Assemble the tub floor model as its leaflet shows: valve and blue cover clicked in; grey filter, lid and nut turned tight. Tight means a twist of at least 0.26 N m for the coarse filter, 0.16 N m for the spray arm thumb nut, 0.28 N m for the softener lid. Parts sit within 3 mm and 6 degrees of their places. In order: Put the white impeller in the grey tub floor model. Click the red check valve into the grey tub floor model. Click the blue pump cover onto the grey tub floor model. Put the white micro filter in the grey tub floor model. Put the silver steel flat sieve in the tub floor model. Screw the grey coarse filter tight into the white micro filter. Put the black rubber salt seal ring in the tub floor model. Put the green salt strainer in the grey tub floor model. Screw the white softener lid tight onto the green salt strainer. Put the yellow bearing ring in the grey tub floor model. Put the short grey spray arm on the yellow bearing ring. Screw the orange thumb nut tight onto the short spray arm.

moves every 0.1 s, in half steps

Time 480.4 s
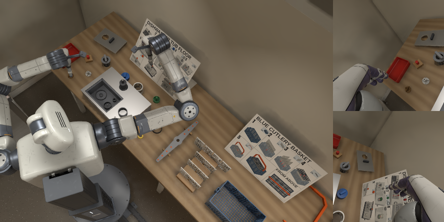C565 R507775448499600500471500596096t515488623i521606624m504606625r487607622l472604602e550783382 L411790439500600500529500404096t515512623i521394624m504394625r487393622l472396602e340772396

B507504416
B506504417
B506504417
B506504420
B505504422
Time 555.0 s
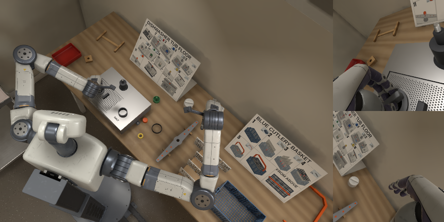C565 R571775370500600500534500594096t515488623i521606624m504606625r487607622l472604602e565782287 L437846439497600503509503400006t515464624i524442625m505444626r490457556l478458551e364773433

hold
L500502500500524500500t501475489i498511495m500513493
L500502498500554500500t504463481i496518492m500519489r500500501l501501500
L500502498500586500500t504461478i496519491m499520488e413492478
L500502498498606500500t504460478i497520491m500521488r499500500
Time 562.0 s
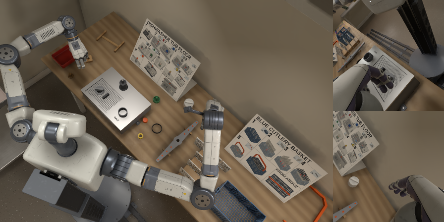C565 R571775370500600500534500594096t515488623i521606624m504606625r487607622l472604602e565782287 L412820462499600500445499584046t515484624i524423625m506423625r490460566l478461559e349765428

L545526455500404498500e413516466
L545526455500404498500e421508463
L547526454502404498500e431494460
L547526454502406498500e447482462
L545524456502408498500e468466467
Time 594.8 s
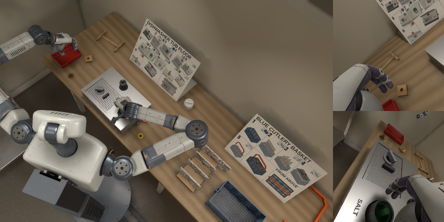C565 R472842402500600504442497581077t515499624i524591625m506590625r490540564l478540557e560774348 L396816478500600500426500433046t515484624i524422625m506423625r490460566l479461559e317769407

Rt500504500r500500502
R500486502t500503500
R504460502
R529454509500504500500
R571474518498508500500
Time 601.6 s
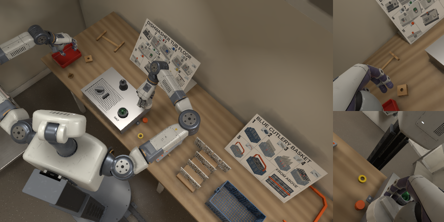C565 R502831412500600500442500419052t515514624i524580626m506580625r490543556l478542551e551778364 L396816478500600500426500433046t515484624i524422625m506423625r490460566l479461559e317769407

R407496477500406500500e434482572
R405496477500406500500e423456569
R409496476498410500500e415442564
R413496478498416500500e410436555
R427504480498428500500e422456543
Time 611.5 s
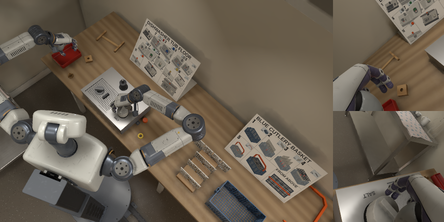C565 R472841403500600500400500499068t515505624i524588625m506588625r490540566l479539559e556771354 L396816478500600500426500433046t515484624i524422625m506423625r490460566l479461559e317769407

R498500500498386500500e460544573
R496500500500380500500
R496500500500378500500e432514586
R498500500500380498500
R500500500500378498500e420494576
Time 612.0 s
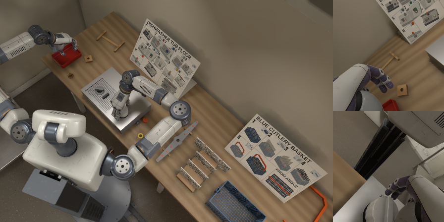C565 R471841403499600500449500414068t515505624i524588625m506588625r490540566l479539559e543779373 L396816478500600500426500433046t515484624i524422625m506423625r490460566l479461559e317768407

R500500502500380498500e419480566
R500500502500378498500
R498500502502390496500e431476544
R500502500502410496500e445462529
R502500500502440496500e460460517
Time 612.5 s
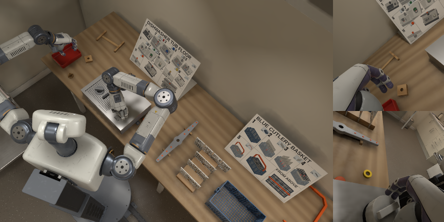C565 R471841403500600500537500407068t515505624i524588625m506588625r490540566l479539559e526774385 L396816478500600500426500433046t515484624i524422625m506423625r490460566l479461559e317769407

R502500500500472498500
hold
hold
hold
Rt500506500i500495500m500495500
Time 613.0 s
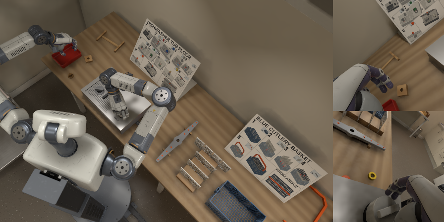C565 R472841403500600500543500410067t515506624i524588625m506588625r490540566l479539559e524771386 L396816478500600500426500433046t515484624i524422625m506423625r490460566l479461559e317769407

hold
Rt500506500i500495500m500495500
Rt500505500i500495500m500495500
Rt500499500i500495500m500495500
Rt500499500i499500500m500495500
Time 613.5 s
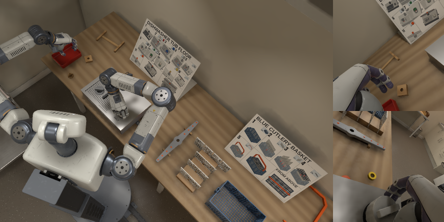C565 R472841403500600500543500410055t515510624i524581625m506581625r490540566l479539559e524771386 L396816478500600500426500433046t515484624i524422625m506423625r490460566l479461559e317769407

Rt501516499i499493500m500494499r500500499l500500499
Rt503534493i499485498m500487497r500500497l500500497
R500500502500504500500t504546486i498478496m500481494l501500497
R500500500500524500500m500480494r500500497
R500500500500552500500t505544485i498476494m499477493r500500497l501501498e523502487
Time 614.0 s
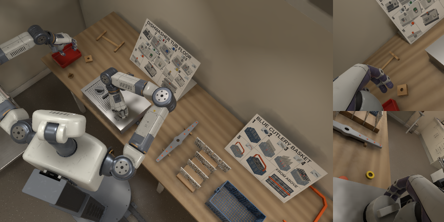C565 R471841403500600500533500406051t514514624i524580626m506580625r490540562l479539556e524772386 L395816478500600500426500433046t515484624i524422625m506423625r490460566l479461559e317769407

R500500500500584500500l500500498
R502500500500606500500r500500497l500500498e558504463
R502502498500618502500i497476495l500500498
R500502498502618502500r500501497l500501498e575498439
R500500498500622500500
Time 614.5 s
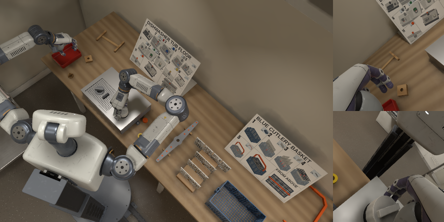C565 R472841403501600500443501418050t514514624i524580625m505579625r490540558l479540553e539773376 L396816478500600500426500433046t515484624i524422625m506423625r490460566l479461559e317769407

R500500500500620500500e572486423
R500502500500620502500t506545485r500501499l500501499
R500502498502618502500e555466417
R500500498502614500500
R500500498502608500500r499501499e511424442
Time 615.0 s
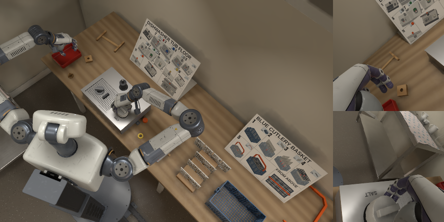C565 R472841403501600500400501506050t515514624i524580625m505579625r490541557l478542551e553766357 L396816478500600500426500433046t515484624i524422625m506423625r490460566l479461559e317769407

R498500498500582502500
R498500498500552502500
R498500498500530500500
R498500498502522498500
R498500498502522498500
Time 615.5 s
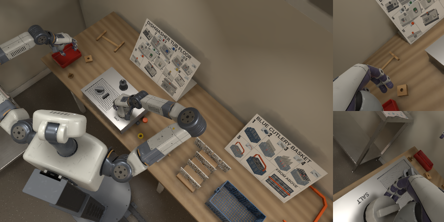C565 R472841403500600500410500544050t515514624i524579625m505579625r490542556l478542551e550752352 L396816478500600500426500433046t515484624i524422625m506423625r490460566l479461559e317769407

R498500498500522500500
R498500500500522500500
R498500500502522498500e443432511
R498500498500522498500e449442510
R498500498500522500500
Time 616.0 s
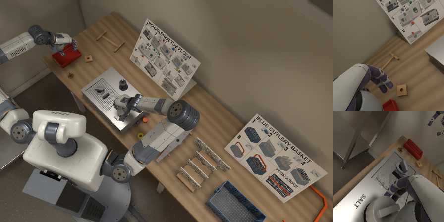C565 R472841403500600500421500561050t514514624i524579625m505579625r490542556l478542551e540738353 L396816478500600500426500433046t515484624i524422625m506423625r490460566l479461559e317769407

R498502496498532500500e526526495
R498502496500548500500
R498500500502562500500e566596494
R500500500502570498500
R498500500500588498500
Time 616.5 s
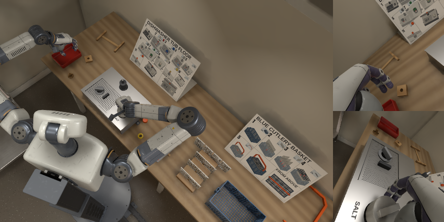C565 R472841403500600499458501591050t514514624i524580625m505579625r490542556l478542551e550751353 L396816478500600500426500433046t515484624i524422625m506423625r490460566l479461559e317769407

R498500500500608498500e466530572
R498500500502618500500e434510594
R498500500502620498500
R496500500500622498500e399504598
R498500502500620496500
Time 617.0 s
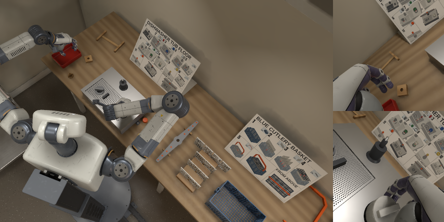C565 R472842403498600500555501584050t514514624i524579625m505579625r490542556l478542551e535756373 L396816478500600500426500433046t515484624i524422625m506423625r490460566l479461559e317769407

R498500502500608496500e417514566
R498500502500594498500
R498500502500578498500
R498500500498566498500
R500500500498554498500e476510517
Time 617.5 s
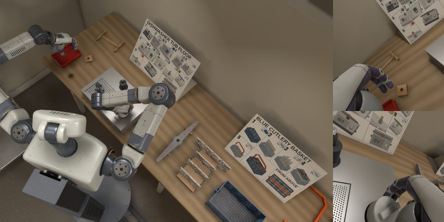C565 R471842404500600500596500527050t506515624i525579625m507581625r490542556l478542551e521760384 L396816479500600500426500433046t515484624i524422625m506423625r490460566l479461559e317769407

R500498498498544498500t514544485r500501499l500500499
R502498496500528500500t518544485m498475492
Rt520544485
R502498496498506500500t522544485
hold
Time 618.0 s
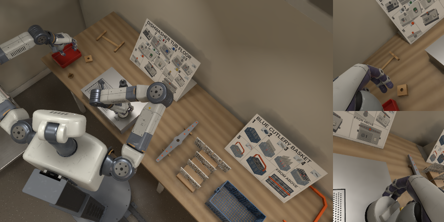C565 R471842404500600500599500514049t505515623i527578625m507581625r490543556l478542550e519761386 L396816478500600500426500433046t515484624i524422625m506423625r490460566l479461559e317769407

Rt523544484
Rt514526496i496487498m499486497
Rt501502500i500499500m500498500
Rt499498500i500502500m500502500
Rt500497500i500504500m500504500
Rt503490500i499508500m500509500r500499502l500499501
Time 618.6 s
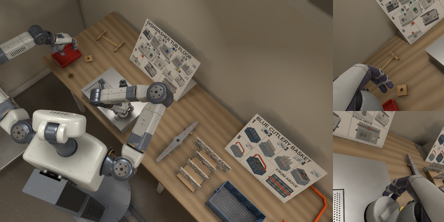C565 R472842403500600500599500512055t504512623i528581625m507583625r490543556l478542550e519761386 L396816478500600500426500433046t515484624i524422625m506423625r490460566l479461559e317769407

Rt507488500i498512500m500510500r500499504l500499503
Rt508493501i497506500m500504500r500498507l501498506
Rt506500501i497501500m500498500l501500504
R500488500i498498500r500500502l501500502
R500464500t502503500r500500502l500500502e496460486
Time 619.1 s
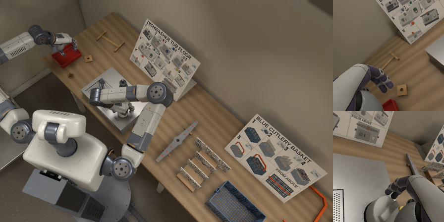C565 R472841403500600500599500511070t513504625i524589626m507589626r490541562l478540556e519761385 L396816478500600500426500433046t515484624i524422625m506423625r490460566l479461559e317769407

R502446496500492500500r500500502e497436474
R509448489500476500500t501501500r500499503e512440466
R516464482500454500500r500500502l500500502
R527484475500432500500
R531496476500416500500l501500501
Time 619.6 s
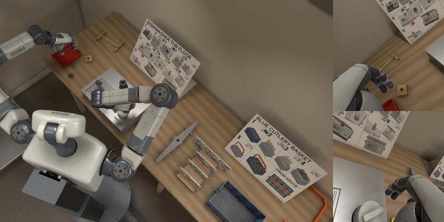C565 R474831400500600500592500539068t514506624i524588626m507588626r490540566l478540559e524749377 L395816478500600500426500433046t515484624i524422625m506423625r490460566l479461559e317769407

R528500485500410500500l501499501
R525500505500408500500
R525502527500410500500
R536502536500410500500
R554502528500410500500
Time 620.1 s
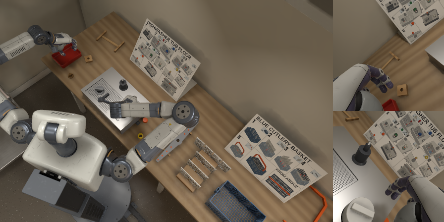C565 R481831403500600499537501593068t514506624i524588626m507588626r490540566l479539560e548754358 L395816478500600500426500433046t515484624i524422625m506423625r490460566l479461559e317769407

R563502505500412502500
R562504475500416502500e578552342
R553508454500422502500e557548348
R539512441502426502500
R526516433502430502500
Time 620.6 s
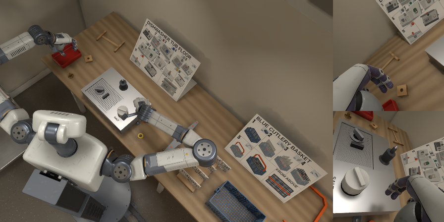C565 R495833396500600499467501594068t514506624i524588626m507588626r490540566l479539560e566767321 L396816478500600500426500433046t515484624i524422625m506423625r490460566l479461559e317769407

R518526425500428500500
R509544422500424500500e508570416
R504564427500428500500e505570439
R500586446498448500500
R498598466498470500500
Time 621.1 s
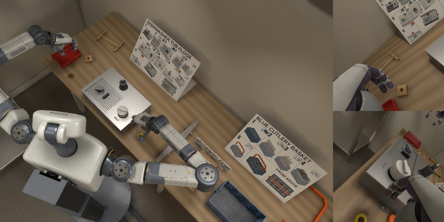C565 R497845379500600500421500561068t515506624i524588626m507588626r490540566l479539560e568782303 L396816478500600500426500433046t515484624i524422625m506423625r490460566l479461559e317769407

R498588484500486500500
R499566494
R500532498e501514510
R500510500
hold
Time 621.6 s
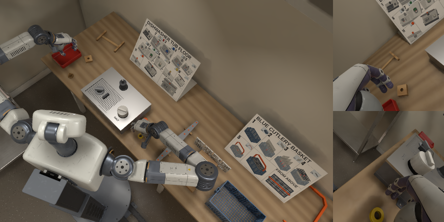C565 R497859377500600500417500556068t515506624i524588626m507588626r490540566l479539560e568786305 L396816478500600500426500433046t515484624i524422625m506423625r490460566l479461559e317769407

hold
R500518502t500502500i500498500m500498500
R500536500t500511500i500489500m500488500
R500544500t500511500i500489500
R500534500t501505500i500498500m500498499
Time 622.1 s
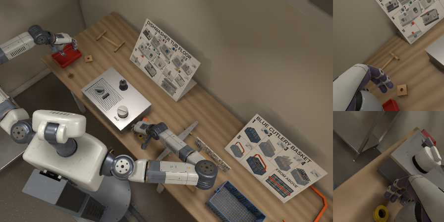C565 R497865377500600500417500556050t515514625i524579626m507579626r490540566l479539560e568787308 L396816478500600500426500433046t515484624i524422625m506423625r490460566l479461559e317769407

R500520500t502518497i499492499m499492498r500500498l500501498
R500508500t500502500i500497500m500497500r500499500l500500499
Rt501515497i499489498m500489498r500500499l500500499
Rt499493501i500502500m500502501r500500501l500500501
hold
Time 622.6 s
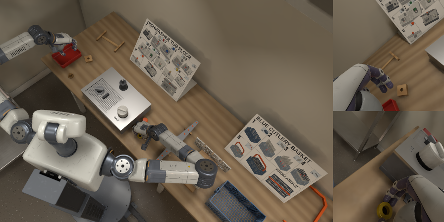C565 R497867377500600500418500557030t516526623i523571625m506571624r490540565l478539559e568787309 L396816478500600500426500433046t515484624i524422625m506423625r490460566l479461559e317769407

Ri501505501
Rt500504500i501496500m500495500
Rt500506500m500495500
Rt500506500i500495500m500495500
Rt500504500i500495500m500495500
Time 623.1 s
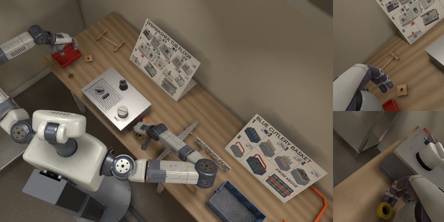C565 R497867377500600500417500557032t515524624i524571625m506570625r490540566l478539559e568787309 L396816478500600500426500433046t515484624i524422625m506423625r490460566l479461559e317769407

Rt500504500i500496500m500495500
Rt500504500i500495500m500495500
Rt500499500i500495500m500495500
Rt500502500i499500500m500499500
Rt501508498i499499499m500498498r500500499l501500499
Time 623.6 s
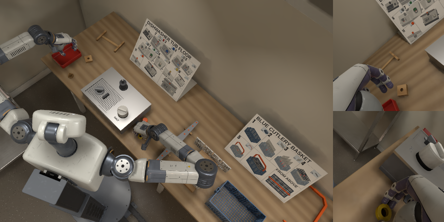C565 R497867377500600500418500557026t515524625i524566626m506565626r490540566l478539559e568787309 L396816478500600500426500433046t515484624i524422625m506423625r490460566l479461559e317769407

Rt501513497i499498499m500497498r500500497l501500497
Rt501513497i500495499m500495498
Rm500494498r500500497l501500497
R500492500t500510498i499494499r500500497
R500466500l500500498
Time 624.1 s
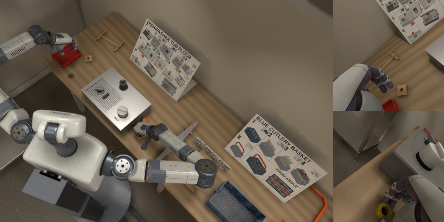C565 R497867377500600500418500557024t515528624i524567625m506566625r490540562l479539556e568787308 L396816478500600500426500433046t515484624i524422625m506423625r490460566l479461559e317769407

R500432500r500500497l500500498
R500400500
R496380504t501511497r500501497l500501498
R492374519
R485380540
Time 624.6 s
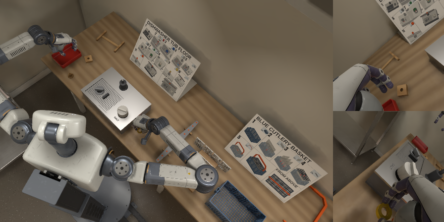C565 R496842378500600501418499557024t515528624i524567626m506565625r490541558l479540553e568783303 L396816478500600500426500433046t515484624i524422625m506423625r490460566l479461559e317769407

R472406574r500501499l500501499
R461436601498500500500e493442628
R451462618e481442645
R450476625r499501499l500501499
R448484627
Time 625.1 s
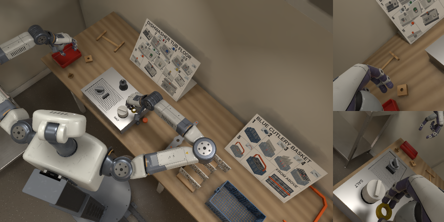C565 R487827402500600499417500556024t515528624i524567626m506565625r490542557l478542551e565771332 L396816479500600500426500433046t515484624i524422625m506423625r490460566l479461559e317769407

R450486627
R450488625e443482617
R452488622e436486610
R452488620
R458492608
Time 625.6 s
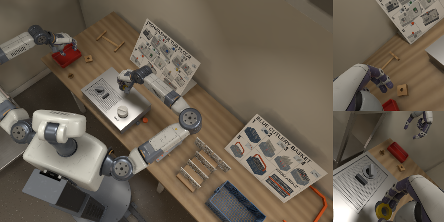C565 R474823433500600499417500556024t515528624i524567626m506565625r490542556l478542551e550767362 L396816478500600500426500433046t515484624i524422625m506423625r490460566l479461559e317769407

R469506582
R482516552
R493516525
hold
hold
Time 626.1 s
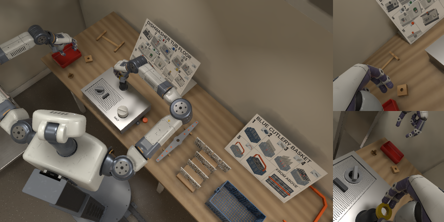C565 R469825446500600500417500556024t515528624i524567626m506565625r490542556l478542551e543770371 L396816478500600500426500433046t515484624i524422625m506423625r490460566l479461559e317769407

hold
R500502502
R502512502500500498500
R504522504
R504530502e496504504
